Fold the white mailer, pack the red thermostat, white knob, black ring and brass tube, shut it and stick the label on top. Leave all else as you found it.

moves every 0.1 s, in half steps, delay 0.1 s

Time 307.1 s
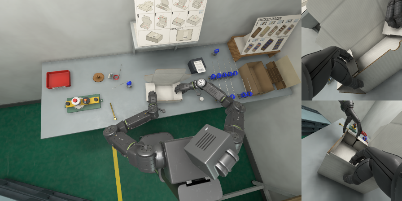C572 R588770351481597486402481501032t513518604i518559605m504564605r489566602l476561592e662710305 L535763336505594533503532405065t513499604i517422605m504422605r489422602l477421590e467725261

R502534500499498476500t500504499m500497500
R506528501501500482500t500505499i500495500m500497500r500499500l500496500 Lm499523498
R508520500501500485500t500505500i500494500m500497500l500499500
R508516500t500505499i500492499r500499500l500498500
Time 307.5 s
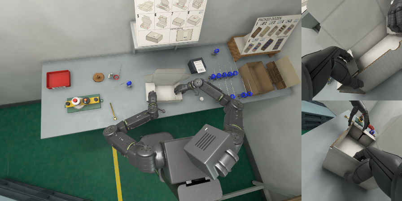C572 R589774351493599486400493500025t513522603i518558605m504561605r490565602l477559592e660709307 L535763336506594533503532405065t513499604i517422605m504422605r489422602l477421590e467725261

Rt500506499i499490498m500497500r500498500
Rt500506499m500497500
Rt500506499i499490498r500498500l500497500
Rt500506498i500490497m500497499r500498500
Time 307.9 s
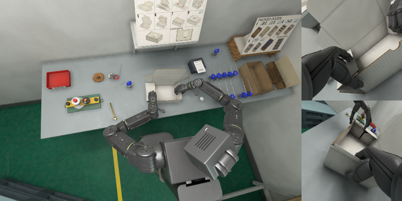C572 R589775351495599486400495500020t513525603i517556605m504559605r490563602l477558592e660709307 L535763336506594533503532405065t513499604i517422605m504422605r489422602l477421590e467725261

Rt500507498i500490497r500498500l500497499
Rt501508498i500489497m500497499r500498500
Rt501509498i499489497r500498500
R504506499t501512497i499487497m500495499r500497500l499498500
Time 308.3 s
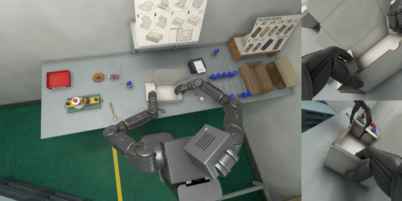C572 R589775351495599486400495500018t514526603i518555605m504558604r490561602l477558591e660709307 L535763336506594533503532405065t513499604i517422605m504422605r489422602l477421590e467725261

R504512499499500506500t501513496i499486496m500494499
R504520499498500513500t501514496i499485496r500497499
R504524499498500513500t501515495i499485495m500495499r500497499l500497500
R502524498t501516495i499485495m500495499l500497500
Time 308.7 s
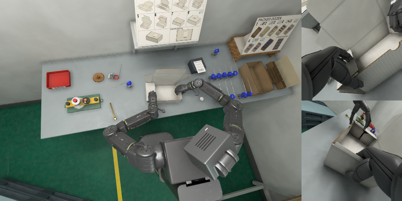C572 R590776351490599486401490500013t514528603i517552605m504554604r490557601l476556592e660711306 L535763336506594533503532405065t513499604i517422605m503422605r489422602l477421590e467725261

R500524498t501516494i499486495m500496499l500497500
R500526498t501516494i500488496m500496499r500499500l501498500
R500526498
R500528498 Lm500524498
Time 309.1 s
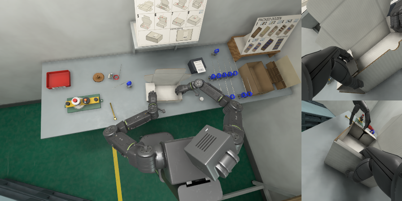C572 R590777351489599487401489500009t514529602i518549604m504552604r490556601l477554592e659711306 L535763336506594533503532405065t513499604i517422605m503421605r489422602l477421590e468725261

R500530498
R500532498t501515495i499490497m500499500r500499500
R500534498496502501500 Lm500525497
R499534496
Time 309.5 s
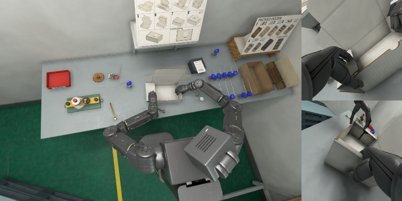C572 R590777352489599489401489499008t514529602i518547604m504551603r490555601l476553592e659712306 L535763336506594533503532405066t513499604i517422605m504420606r489422602l477421590e468725261

R499534496r500499500 Lm499526497
Ri499493497
hold
Rr500499500l501500500 Lm500527496
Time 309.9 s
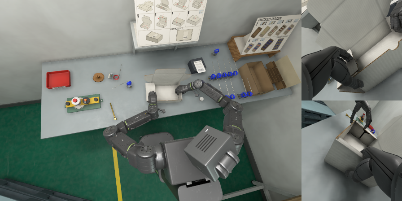C572 R590777352489599490401489499007t514529602i518545603m504551603r490554601l476553592e660712305 L535763336506594533503532405066t513499604i517422605m503420606r489422602l477421590e468725261

Rt500515495
hold
Rl502499500
Lm499528495
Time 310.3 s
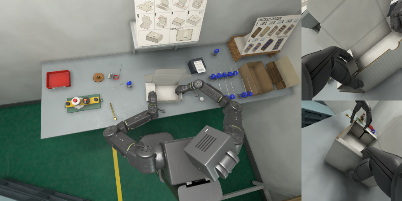C572 R590778352490599490401489499007t514528603i518545603m504551603r490553601l475553592e660712305 L535763336506594533503532405066t513499604i517422605m504421605r489422602l477421590e467725261

Rr500499500
R499530496t501522491i499491496m500498499l502499500
R499526496490502500500t502526488i499489495m500496499r500498500
R499522496t503528486i499487494m500494498r500498500 Lm501523497
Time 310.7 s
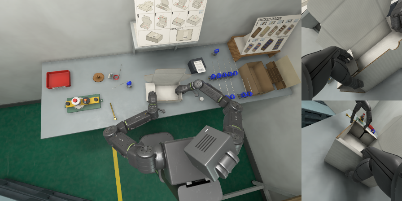C572 R590778352490599490401490499005t514529602i517545603m504549603r490552601l476551592e660712306 L535763335505594532504532405062t513499604i517422605m502427603r489422602l477421590e467725261

R497518496i499486494r500498500l502499500 Lm501521499
R497516496m500497499r500498500 Lm501518499
Rr500498500 Lm501516500
Ri496487494r500498500l501499500 Lm501514501
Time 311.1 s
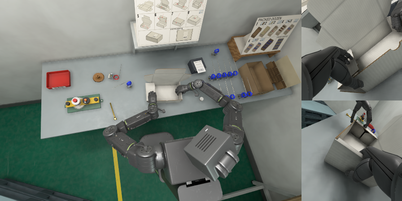C572 R590777352490599489400490499004t514529603i521544604m503547603r490550601l476551592e660712306 L534763336505595532504532405060t513499604i517422605m502431602r489422602l477421590e467725261

R499520496r500498499 Lm501512502
R499524496r500498499 Lm502511503
R497528496i499486493l502498500 Lm502509503
R498530498 Lm502507504
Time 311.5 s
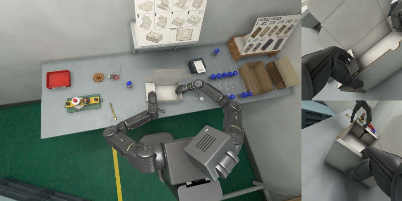C572 R590777352490599489400490499004t514529603i516545604m503547603r490549601l475550592e659712306 L534763335505594532504532405061t513499604i517422605m503430604r489422602l477421590e467725261

Lm501506503
Rl502498499 Lm501505503
Lm501504503
Lm501503503
Lm501501503
Rt503527487i501487494l502499500 Lm501500503
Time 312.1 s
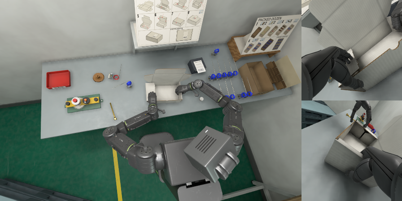C572 R590778352490599489400490499004t513529603i516545604m503547603r490548601l475549592e659712306 L534763335505594533504532406062t513499604i517422605m503428605r489422602l477421590e467725261

R500532498t502521492i501490496m501500500 Lm502499503
R500534498t501517494i499493497m500501500r500500501 Lm502498503
R499536496t501514495i496495498m500502501r500501501 Lm502497503
R500538498t501513496i498496498 Lm501497503
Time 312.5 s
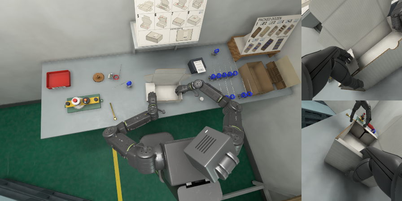C572 R590778352490599490400490499005t514528603i519545604m504548603r490549601l475549592e659712306 L534763334505594533504532405063t513499604i517422605m504427605r489422602l477421590e467725261

R500540498t501511497m500502501r500499500 Lm501496503
Rt500511497 Lm501496503
Rt500511497i499497499 Lm501495503
Rt501511497 Lm501494503
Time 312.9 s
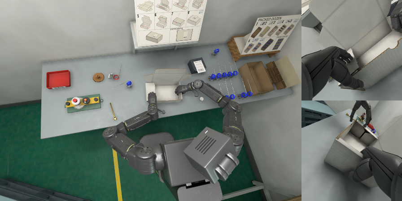C572 R589778352490599491400490499008t513526604i518544603m504550604r489548602l475548592e659712306 L534763334505594533504532405063t513499604i517422605m504426605r489422602l477421590e467725261

Rt501510497i500498499 Lm501494503
Rm500501500 Lm501494503
Lm500497502
Lm500500502
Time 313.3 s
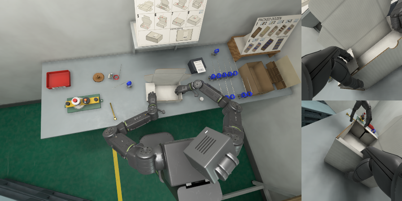C572 R589778352490599491400490499008t514526604i518544603m504550604r490548601l475548592e659712306 L534764334505594532504532405067t513499604i517422605m505417606r489422602l477421590e468725261

Lm499504501
Ri500499500 Li500501500m499507501
Lm499509501
R504530497487502498500t500506499l501500500 Li501502500m499511500
R501510496488502492500t500501500i500499500 Lm499512500
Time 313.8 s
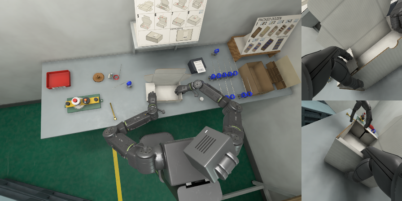C572 R589778352490599491400490499009t514526604i518544604m504551604r490548601l475548592e659712305 L534764334506595532504532405069t513499604i517421605m504414606r489422602l477421590e467725261

R502492498488502488500t500499500i500500499m500501500r500501500l500501500e501480514 Lm499514500
R500484498488502490500t500499500i500501500m500502500r500502500l501502500 Lm499515500
R500482500t501498500i500502500m500503500r500503500l500502500 Lm499515500
Rt500497500i500502500m500503500r500503500l500502500 Li501501501m499515500
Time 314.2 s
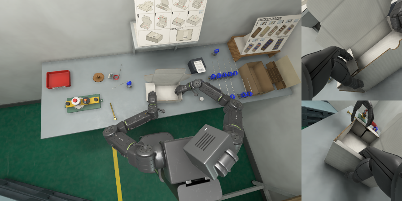C572 R590776351496599487400496500012t513525604i518547604m504553604r489550602l474550592e660709307 L534764336506595532504532405067t513499604i518422605m504418605r489422602l477421590e467725261

R500492498t500493500i500511500m500507500r500509500l501509500
Rt499493500i500516500m500508501r500510500l501514500 Lm499515500
Ri499517500m500507501r500510500l502512500 Lm499516500
Ri500508501r500506500l502508499 Lm499517500
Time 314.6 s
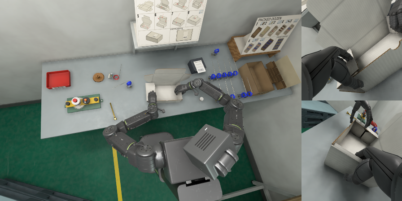C572 R590775351496599486400496500031t513518604i518562604m504561605r489561602l475563592e660709308 L534764336506595532504532405067t513499604i518422605m503418605r489422602l477421590e467725261

Ri500501501r500504500l502502500 Lm500518500
Rt500499501l501500500
Ri500498500r500500501 Lm500519499
Rl500499500 Lm500520499
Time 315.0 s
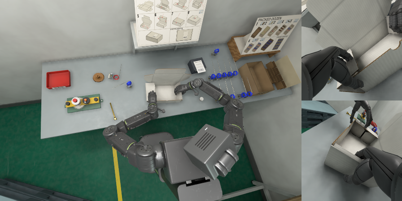C572 R590775351496599486400496500034t513516605i518563605m504563605r489564602l477565592e660709308 L534764336506595532504532405067t513499604i518422605m504418605r489422602l477421590e467725261

hold
Rr500499500 Li500501500m499521499
Rm500500501 Lm499522499
hold
Lm500523499
R500502498r500499499 Lm500523499
Lm500524499
Rt500502500i500499500m500498499l500499500
Rt500506500i500495500l500495500 Lm500525498
Rr500500501
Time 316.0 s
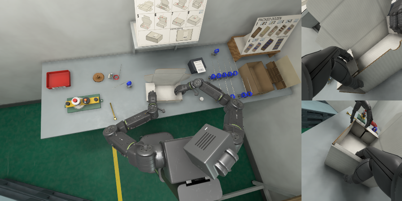C572 R590776351496599486400496500031t513518605i518561605m503563605r489564602l477563592e660709307 L535764336506594532504532405066t513499604i518423605m503419605r489422602l477421590e467725261

Rt500505500i500495500m500499500l500495500 Lm500526498
Rt500505500i500501500l501500500
Rt500505500i500501500l500501500
Rt500505500r500500499 Li500499500m500527498
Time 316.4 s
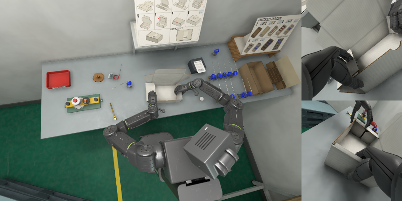C572 R590776351496599486400496500024t513524605i518560605m504562605r489564603l477561592e660709307 L535764336506594532504532405065t513499604i518423605m503420605r489422602l477421590e467725261

Rt500505500
Rt500503500i500499500m500499500r500499500 Lm500527497
Rt501514495i500491498m500495499r500498500 Lm500528497
Rt503526488i499484496m500491498r500497500l500498500 Li500499500
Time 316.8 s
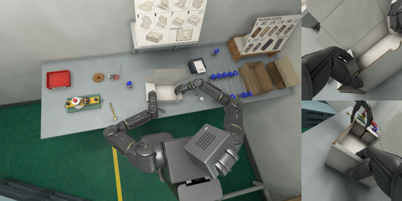C572 R590776351496599486400496500020t513528605i518559605m504561605r489563602l477562592e660709307 L535764336505594532504532405066t513499604i518423605m503420605r489422602l477421590e467725261

Rt504533482i499482494m500490497r500495499 Lm501528497
Ri499487495
R491496498t504529484m500495498r500496499l500498500
R489494498t504528485i500491497m500497499r500497500
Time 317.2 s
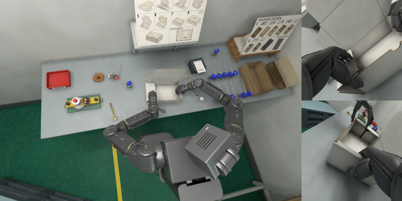C572 R591776351497599486400497500005t513534603i517550603m503552603r489558601l477560592e660709307 L535764336505594533504532405066t513499604i518422605m503421605r489422602l477421590e467725261

R490492500l500498500
Rt504528484r500498500l500498500
R489492498r500497500
Rl501498500 Li500501500m501528496
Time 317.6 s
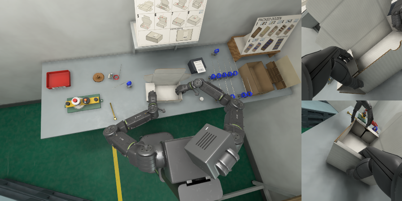C572 R591776351497599486400497500004t513534603i517550604m503552603r489555601l476558592e660708307 L535764336505594533504532405066t513499604i518422605m503421605r489422602l477421590e467725261

R491494498r500497500
Rr500497500l500498500 Lm502528496
Rm500497499
Rr500497499
Rr501496499l500498500
L500522492m501527497
R492498500501502504500t504524487i500493497m500498499r500497499
R494508499500502512500t503520490i500495498m500499499r500498499
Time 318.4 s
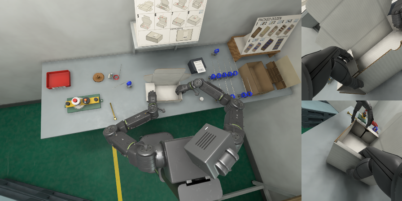C572 R591775351497599486400497500004t513534603i517550604m503552603r490552602l476555592e660708307 L534764336505594533504532405065t513499604i518422605m503421605r489422602l477421590e467725261

R494516499501502518500t502517492i500497499m500500499
R494518499t502515494i500499500m500501500r500499500
R496520499500502510500t501514494i500501500m500502501
R496522499t501514495
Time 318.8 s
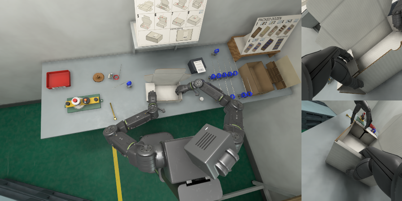C572 R590776351491599487400491499007t513531604i518550604m503552603r490552601l476555592e660710306 L534764336505594533504532405066t513499604i518422605m504420605r489422602l477421590e467725261

R496524499i500498499l501498500
R496526499
R497526496t501515495i500498500m500501501
R497528496t501515495r500499500
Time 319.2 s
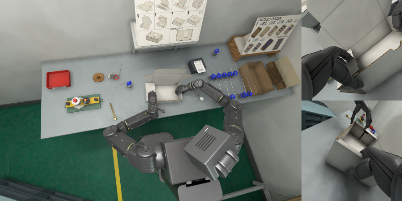C572 R590777351490599488401489499009t514530604i518549603m503554604r490552602l476554592e660711306 L534764336505594533504532405066t513499604i518422605m504420605r489422602l477421590e467725261

R497530496m500501500 Lm501528496
R497532496t501515495l501500500
R499532496 Lm500529496
Rt500515495
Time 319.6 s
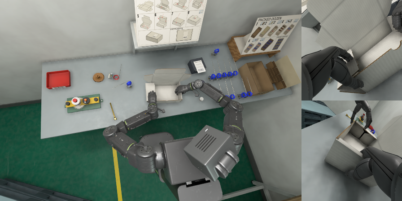C572 R590778352489599490401489499010t514529604i518549604m503555604r490551602l476553592e660711306 L534764336505594533504532406065t513499604i518422605m505422605r489422602l477421590e467725261

hold
Lm500524497
Lm500521498
Lm500519499
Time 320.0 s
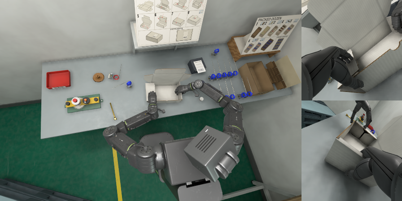C572 R590778352489599490401489499010t514529604i518549604m503555604r490551602l476553592e660711306 L534763335505594533504532405061t513499604i518423605m504429603r489422602l477421590e467725261

Lm499516500
Lm499514501
Lm499512501
Lm499510502
